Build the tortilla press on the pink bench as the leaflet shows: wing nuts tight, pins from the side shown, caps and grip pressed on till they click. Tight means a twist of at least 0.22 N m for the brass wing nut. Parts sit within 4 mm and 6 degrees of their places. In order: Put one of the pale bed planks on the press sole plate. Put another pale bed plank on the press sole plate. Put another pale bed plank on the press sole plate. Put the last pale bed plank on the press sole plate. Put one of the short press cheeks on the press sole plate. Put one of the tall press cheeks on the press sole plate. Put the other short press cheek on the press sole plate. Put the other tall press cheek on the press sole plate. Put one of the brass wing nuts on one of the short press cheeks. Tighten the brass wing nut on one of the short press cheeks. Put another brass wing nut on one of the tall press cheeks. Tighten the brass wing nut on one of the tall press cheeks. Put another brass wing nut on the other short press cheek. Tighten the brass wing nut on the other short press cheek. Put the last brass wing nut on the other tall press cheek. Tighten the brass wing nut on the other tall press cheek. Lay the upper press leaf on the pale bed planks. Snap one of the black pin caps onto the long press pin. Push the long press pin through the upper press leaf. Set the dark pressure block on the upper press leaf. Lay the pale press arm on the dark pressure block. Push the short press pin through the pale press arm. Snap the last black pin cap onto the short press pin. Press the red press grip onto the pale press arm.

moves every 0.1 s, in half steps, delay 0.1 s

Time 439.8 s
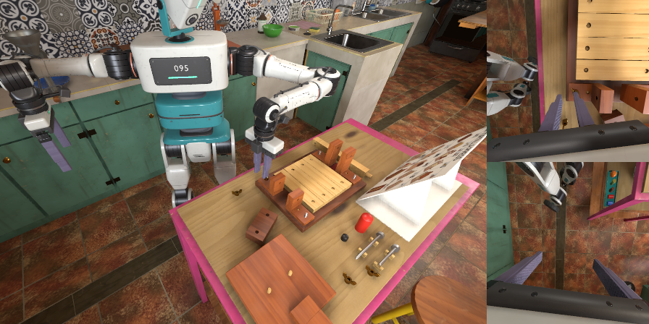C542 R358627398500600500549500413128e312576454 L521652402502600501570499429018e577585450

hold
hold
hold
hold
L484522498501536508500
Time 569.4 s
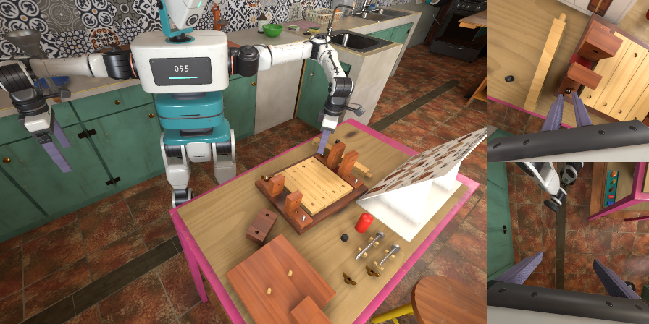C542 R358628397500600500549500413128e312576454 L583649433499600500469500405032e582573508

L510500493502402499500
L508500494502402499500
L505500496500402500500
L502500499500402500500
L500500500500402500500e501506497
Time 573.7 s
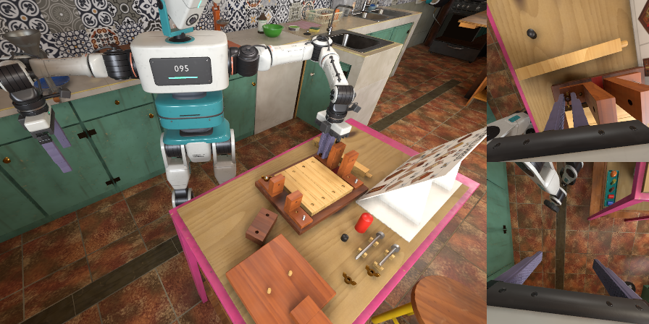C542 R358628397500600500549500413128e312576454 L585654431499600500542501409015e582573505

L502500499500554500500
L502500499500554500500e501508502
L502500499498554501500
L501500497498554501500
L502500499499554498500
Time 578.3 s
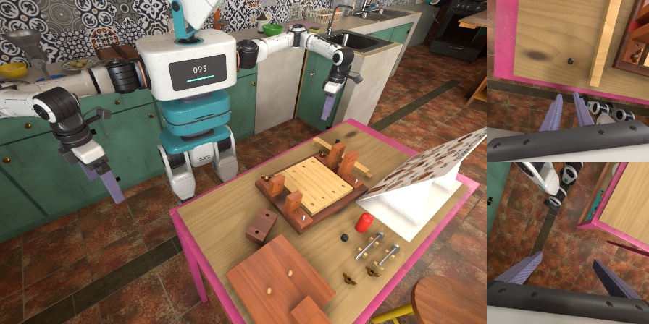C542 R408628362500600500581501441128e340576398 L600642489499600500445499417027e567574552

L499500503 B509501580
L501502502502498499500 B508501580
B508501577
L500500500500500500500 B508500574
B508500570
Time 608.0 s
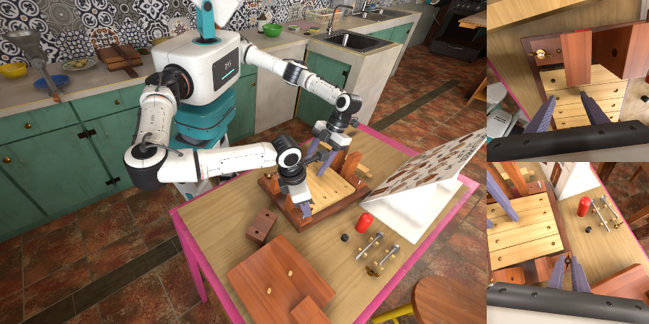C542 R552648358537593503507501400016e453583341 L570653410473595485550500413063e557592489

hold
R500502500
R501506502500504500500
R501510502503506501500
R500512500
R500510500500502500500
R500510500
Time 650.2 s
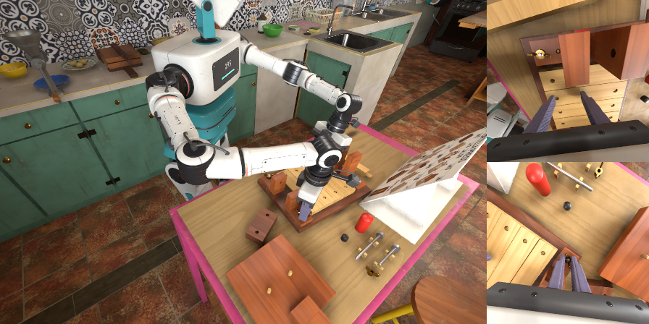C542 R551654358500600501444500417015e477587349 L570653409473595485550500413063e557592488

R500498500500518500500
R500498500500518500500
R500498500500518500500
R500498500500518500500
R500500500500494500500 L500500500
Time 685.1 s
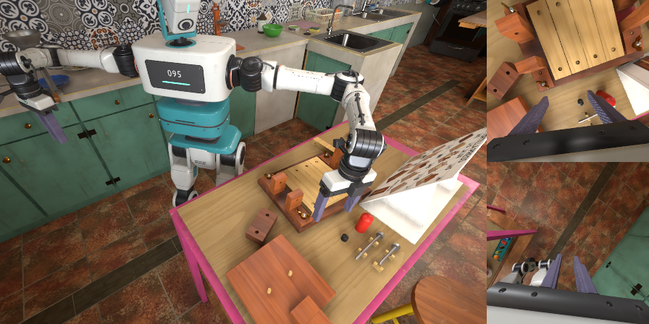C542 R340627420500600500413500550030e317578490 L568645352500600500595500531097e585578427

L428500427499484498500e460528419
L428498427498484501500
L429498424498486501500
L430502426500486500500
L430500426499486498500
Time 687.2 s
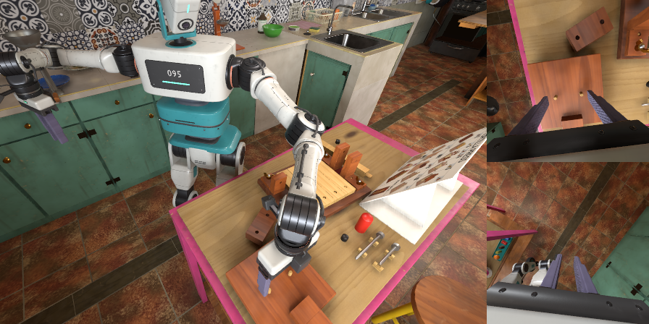C542 R340627420500600500413500550030e317578490 L526649310500600500581500558097e545589382

L500526500
L500520500
L499514498
L500510500
hold
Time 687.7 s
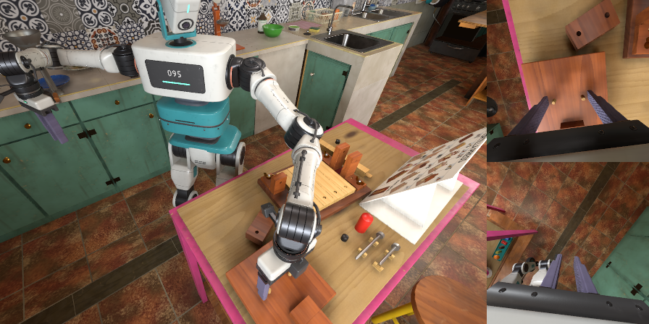C542 R340627420500600500413500550030e317578490 L526655309500600500581500558097e544592382

L500502500502498499500
L500502500502498499460
L500502500500500500460
L500502500500500500460
L500502500500500500500
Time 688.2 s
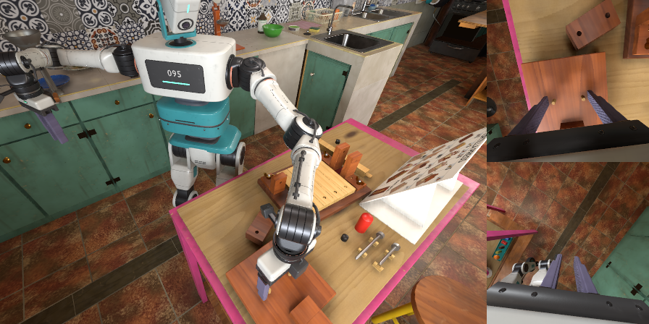C542 R340627420500600500413500550030e317578490 L526655309500600500581500559094e544592382

L500502500500500500460e503496501
L498502501500500500490e502496499
L498502501500500500490e502496499
L498502501500500500490
hold
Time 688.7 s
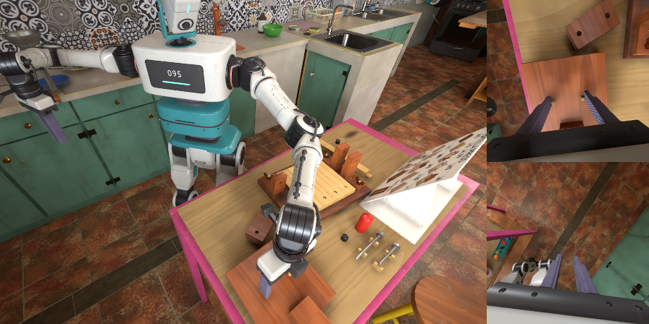C542 R340627420500600500413500550030e317578490 L526655309500600500581500559081e544592382

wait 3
L498482501
L498460501500502500500
L500436500500512500500
L502420504497524499500
L507416515497530499500
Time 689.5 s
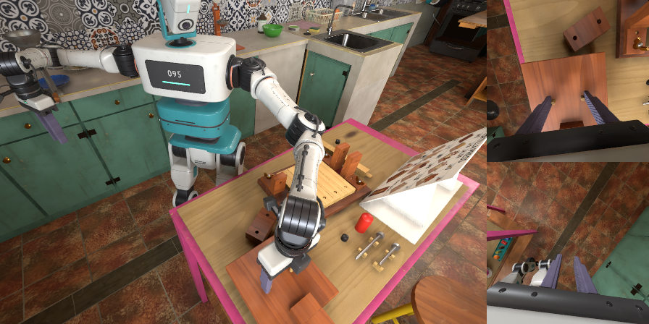C542 R340627420500600500413500550030e317578490 L526647310500600501585499553081e544589382

L513420525498532501500
L522430540498532501500
L527442551498532501500
L530458563500534500500
L533472569500534500500
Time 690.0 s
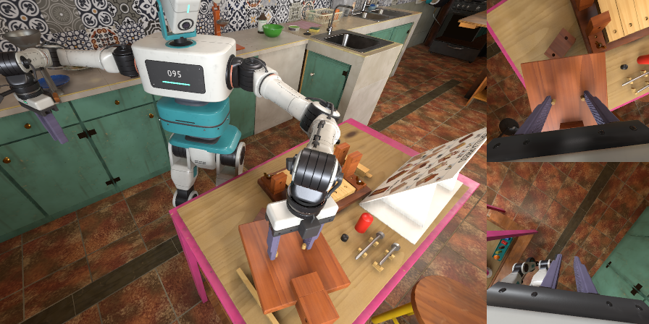C542 R340627420500600500413500550030e317578490 L531630320500600500597500524081e555583387

L536486571499534498500e564496555
L537492573500534500500e562494560
L535494574500532500500e557496564
L534494572500532500500e554490568
L536494571500534500500
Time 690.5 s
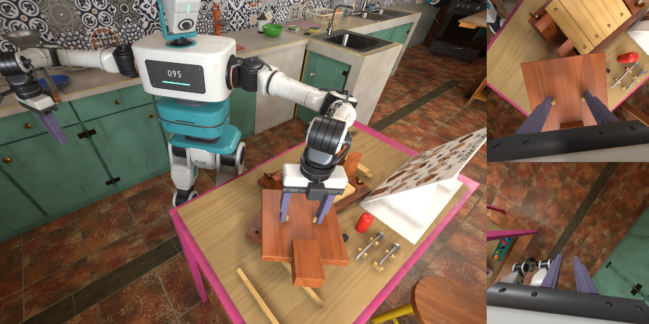C542 R340627420500600500413500550030e317578490 L542628342500600500599500488081e574582406

L537494573500534500500
L536494571500532500500
L536494571500532500500
L536494571500532500500
L535494574500532500500
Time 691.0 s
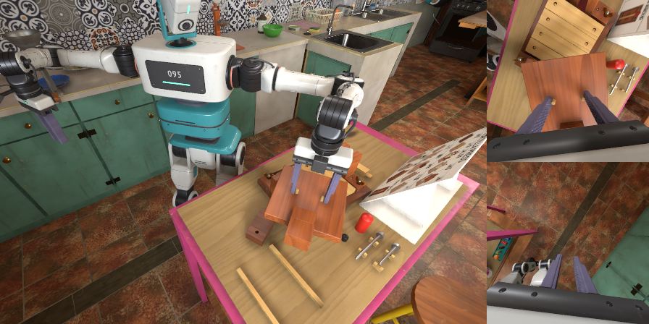C542 R340627420500600500413500550030e317578490 L551628360500600500591500459081e583579423

L535494574500534500500
L536494571500534500500
L536494571500532500500
L536494571500532500500
L536496571500532500500
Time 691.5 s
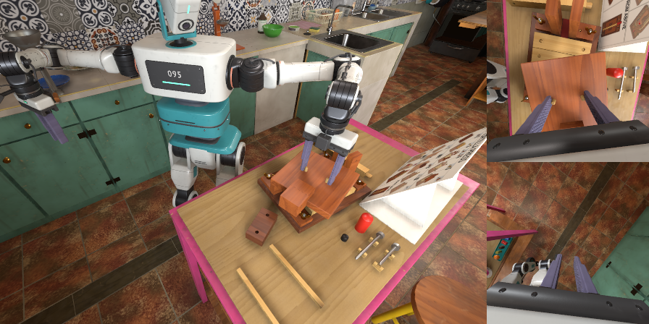C542 R340627420500600500413500550030e317578490 L562628380500600500572500431081e588572447

L534502570501532502500
L530508561500528500500
L523510547500522500500e490498555
L513510529500516500500e493504534
L506508513500508500500
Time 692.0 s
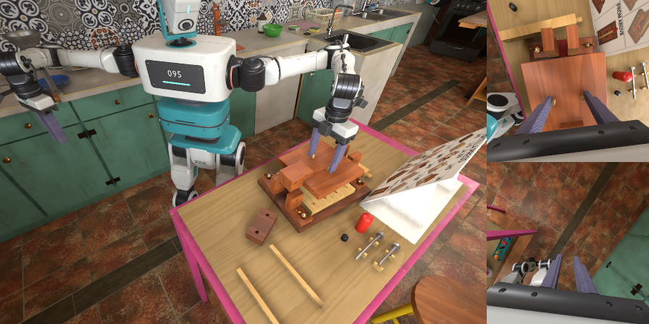C542 R340627420500600500413500550030e317578490 L570631396500600500551500414081e586568468

L502502505500504500500
L501498502
hold
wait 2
L498496501
L498500501
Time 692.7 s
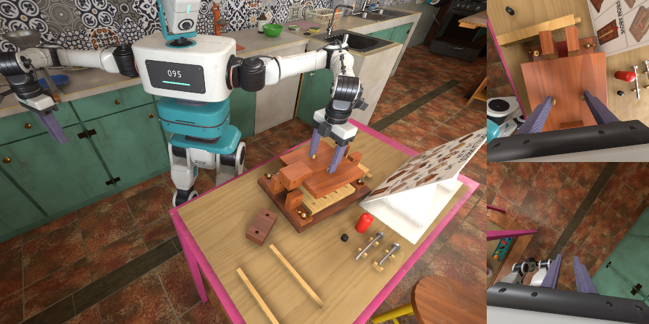C542 R340627420500600500413500550030e317578490 L570633397501600500549500413081e586568470

L498504501
L498504501
L498504501
L498506501
L498508501
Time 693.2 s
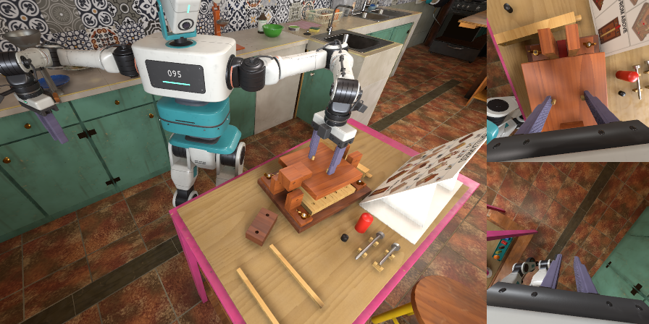C542 R340627420500600500413500550030e317578490 L570635397500600500549500413081e586568471

L500508500
L500506500
L500508500
L498510501
L498508501
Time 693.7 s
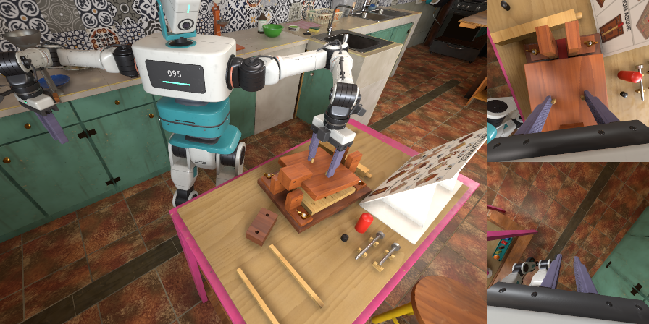C542 R340627420500600500413500550030e317578490 L570638397500600500549500413081e586568471

L498506501
L498508501
L498508501
L498506501
L500496500500500500500
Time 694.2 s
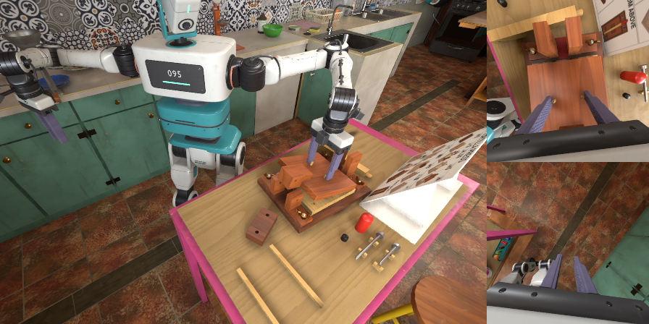C542 R340627420500600500413500550030e317578490 L570641397499600500549500413081e586568470

hold
hold
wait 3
L498496501499500498500
L498494501
L500492500
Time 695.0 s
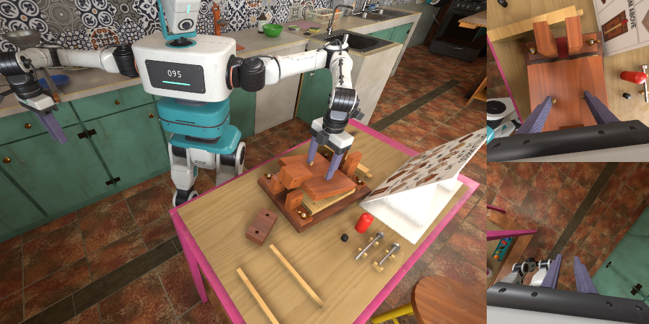C542 R340627420500600500413500550030e317578490 L570641397500600500549500413081e586568470

L499492498
L499492498499498498500
L500496500
L500502500
L500506500
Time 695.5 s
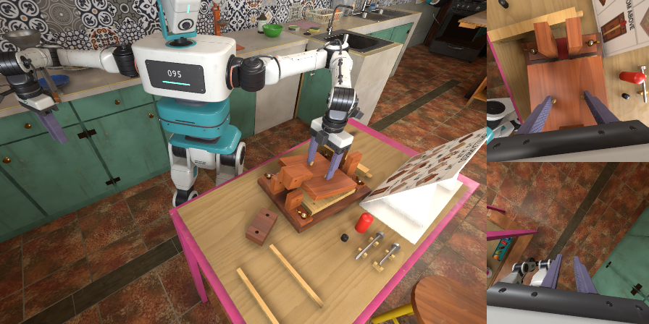C542 R340627420500600500413500550030e317578490 L570641397501600500550500413081e586568470

L500508500
L500512500
L500498500500500500500
hold
hold
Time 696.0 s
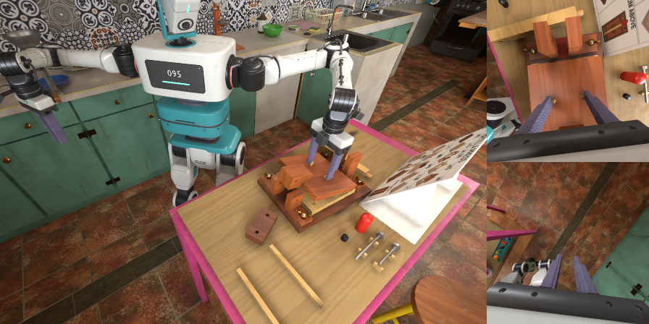C542 R340627420500600500413500550030e317578490 L570641397500600501549501413081e586568470

hold
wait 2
L500496500499498498500
L500494500
L500492500
L498492501497500499500
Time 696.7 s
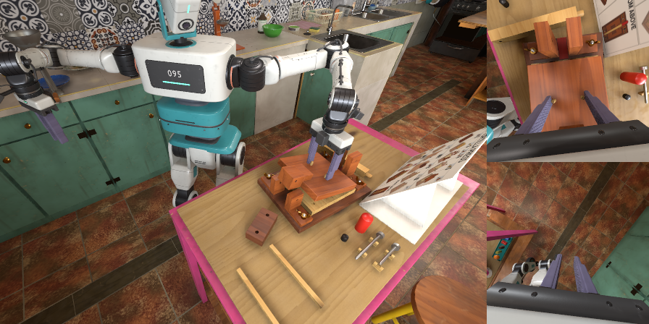C542 R340627420500600500413500550030e317578490 L570641397500600500550500413081e586568470

L497494503
L497500503
L498504501
L498508501
L498512501
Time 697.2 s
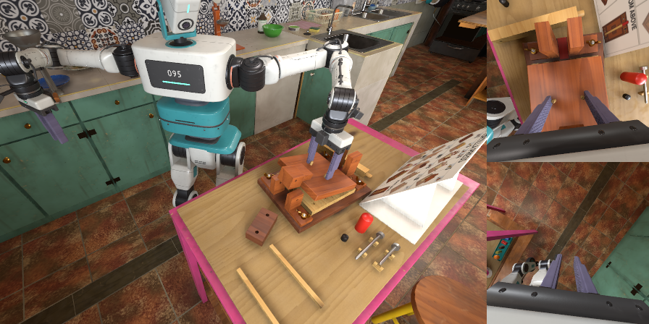C542 R340627420500600500413500550030e317578490 L570641397500600500550500413081e585568471

R500500500 L500496500499500498500
hold
hold
hold
hold
hold
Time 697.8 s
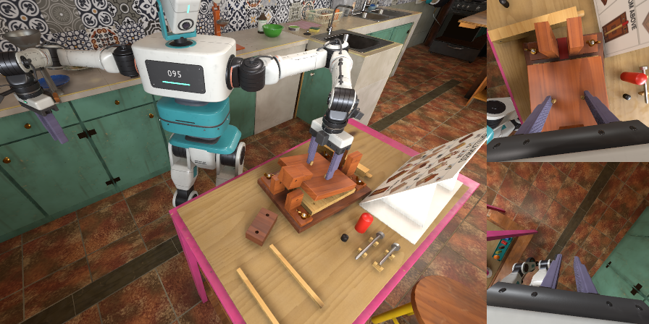C542 R340627420500600500413500550030e317578490 L570641397500600500550500413081e586567470

L498496501497498499500
L498494501497498497500
L499492498
L500492496
L499496494
L498500496
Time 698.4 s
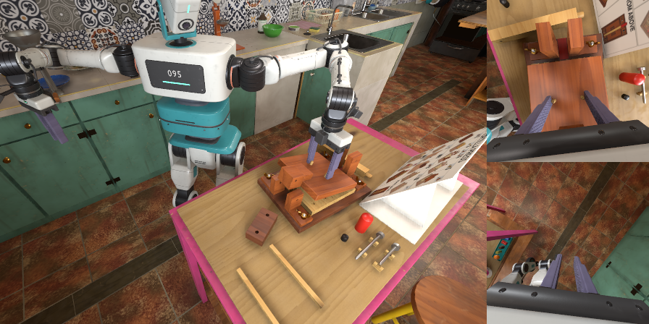C542 R340627420500600500413500550030e317578490 L570641397502600499550499414081e585567471

L500504500
L500504500
L499506503
L498506501
L498506501
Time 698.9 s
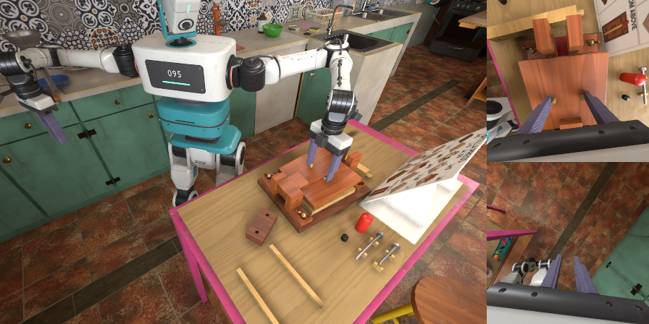C542 R340627420500600500413500550030e317578490 L570643396501600499551498414081e586567470

L498506501
L499506503
L498506501
L498506501
L498506501
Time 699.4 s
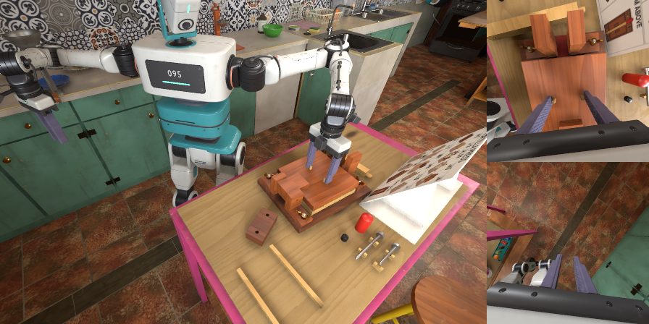C542 R340627420500600500413500550030e317578490 L570646396501600499551498414081e586567470

L498504501
hold
hold
L500496500500500500500
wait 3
L500500500500500500515
hold
hold
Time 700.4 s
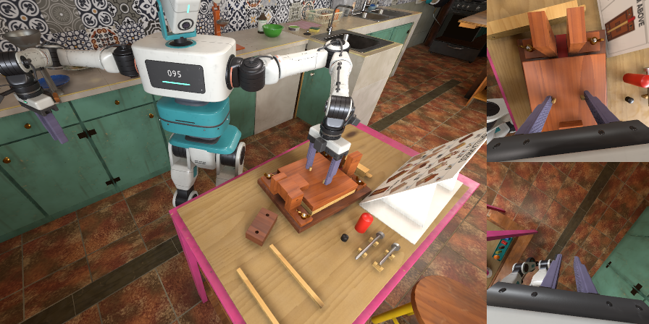C542 R340627420500600500413500550030e317578490 L570647396501600499551498414081e586567469

hold
hold
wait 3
L500482500500502500460
L500464496501502497460
L505466472502506490460
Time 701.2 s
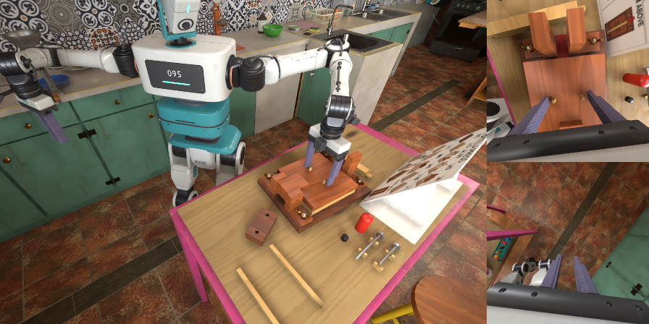C542 R340627420500600500413500550030e317578490 L570645396501600499551498414096e586567470

L514476443504512479500
L523488420507518471500
L526494405507520466460
L526496401508520464479
L526496401510520463500
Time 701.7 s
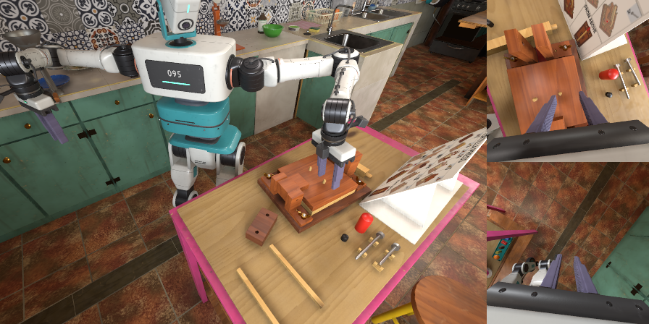C542 R340627420500600500413500550030e317578490 L575639380521598502539493408056e588570448

L526502401510518463500
L527508403510518463500
L525524408512518464500
L523540420514518463500e452544412
L519550444512516468500
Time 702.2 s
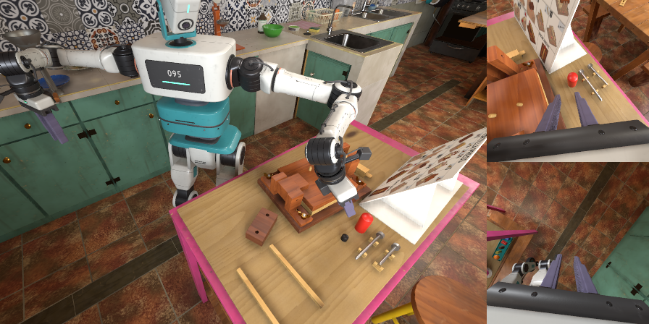C542 R340627420500600500413500550030e317578490 L581641353552585506520494402035e580584416

L511550466508514474500
L507540486507510482500
L505526496504506489500
L504514498
L503506501499500498500
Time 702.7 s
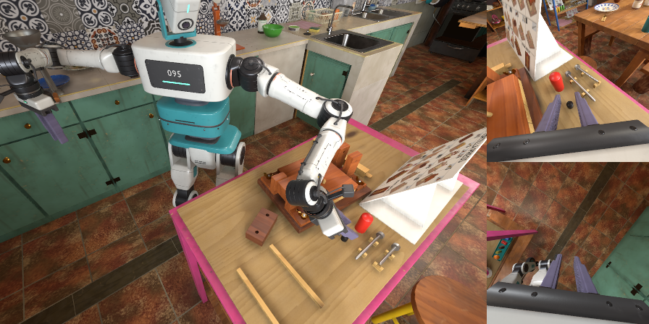C542 R340627420500600500413500550030e317577490 L584653345569572507510501400035e572591405

L500500500499500498500
L500500500
hold
hold
L502514499
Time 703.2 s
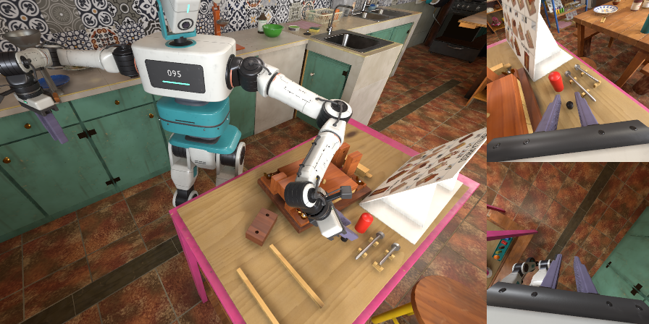C542 R340627420500600500413500550030e317577490 L584653345570571507509500400035e572592405

L505528498
L504532500
L502528499
L500524500
L500522500
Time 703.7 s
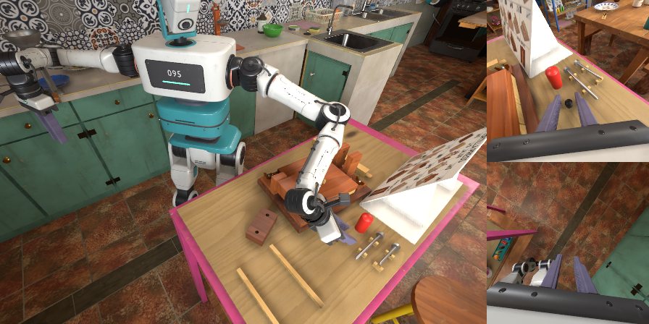C542 R340627420500600500413500550030e317577490 L585660344570571507509500400035e571594405

L500514500
hold
hold
L500500500500500500464
hold
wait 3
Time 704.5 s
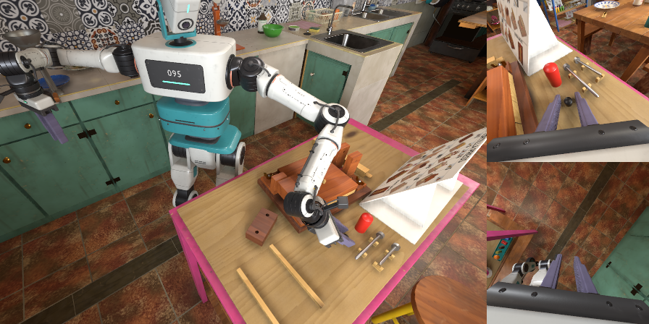C542 R340627420500600500413500550030e317577490 L585663345570571507509500400034e571595404

hold
hold
hold
R500486500 L500478500
R500472500 L494456501500500504500
R500470500 L469448503502504514500
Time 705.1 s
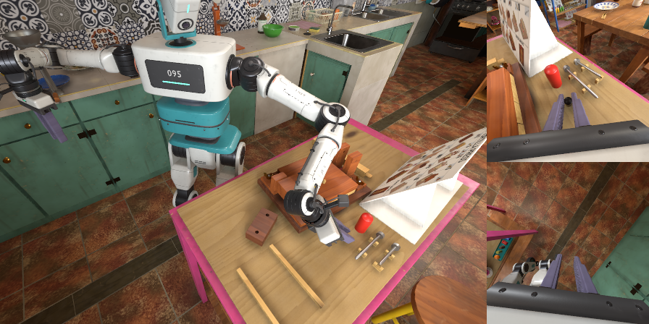C542 R340625420500600500413500550030e317577490 L585660344570571507509500400018e571594405

R500476500 L442450506504508524500
R500488500 L422454511507510530500
R500496500 L408458515507510534500
L403460523507510534500
L405460533505512535500
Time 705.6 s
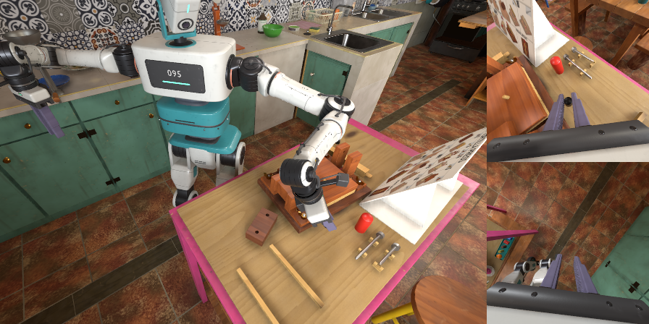C542 R340621420500600500413500550030e317577488 L566647347550586504500505400018e574589407

L411460542503512536500
L415458549503512536500
L417458555503512536500
L420458557502514534500
L429462558501512532500
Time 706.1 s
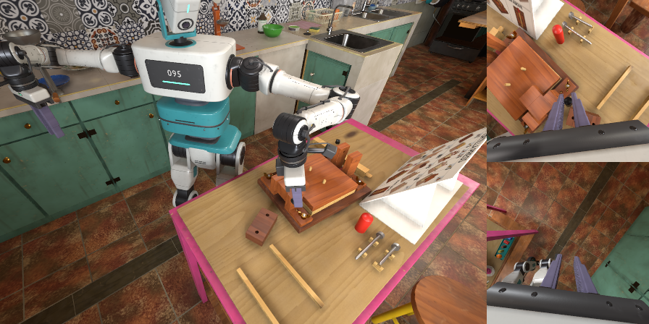C542 R340621420500600500413500550030e317577488 L542635360521598501486504401018e578585412

L439466556502510530500
L455474542502508523500
L469482529500506515500
L483492516
L495498504502500504500
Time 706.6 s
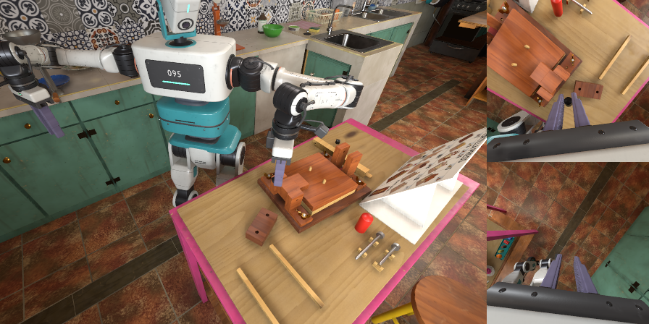C542 R340621420500600500413500550030e317577488 L529627372501600500477500403018e582580420

hold
hold
hold
B500500502
B500500507
B500500512
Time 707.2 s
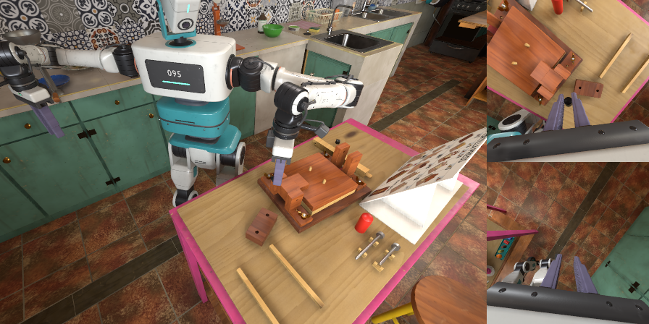C542 R340621420500600500413500549030e317577488 L529627372500600500477500403018e583580421

B500500516
B500500521
L501500502 B500500525
B500500530
B500500534
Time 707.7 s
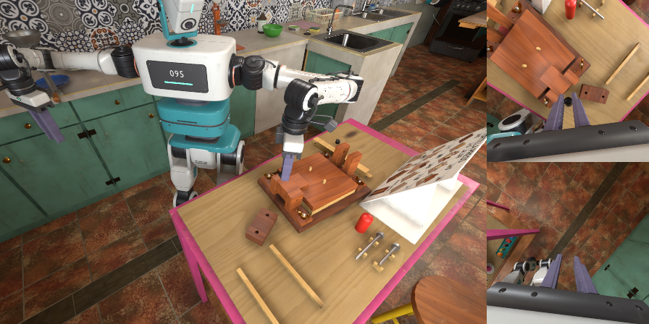C542 R344621412500600500410500543030e317577478 L537627377500600500484500401018e586580430

B500500539
R502500499 B500500543
B500500547
B500500551
B500500554
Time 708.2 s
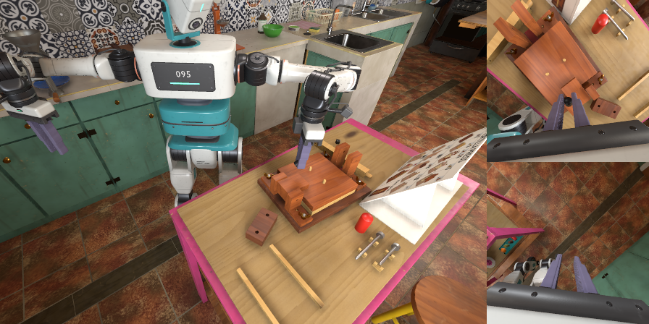C542 R356621396500600500404500529030e318577456 L551627391500600500499500400018e592580451

B500500558
L501500502 B500500561
B500500565
B500500568
B500500571
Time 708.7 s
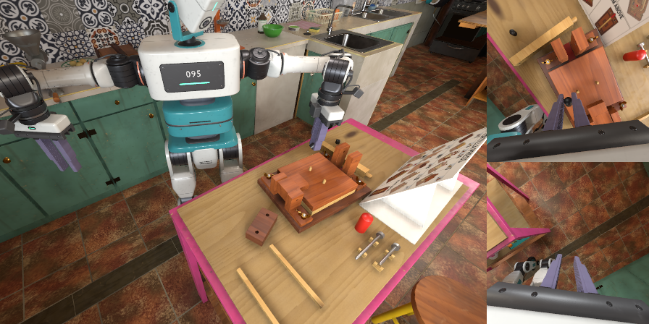C542 R378621375500600500400500506030e327577426 L569627415500600500522500402018e595580483

R501500497 B500500573
B500500575
R500500500 B500500577
B500500579
B500500581
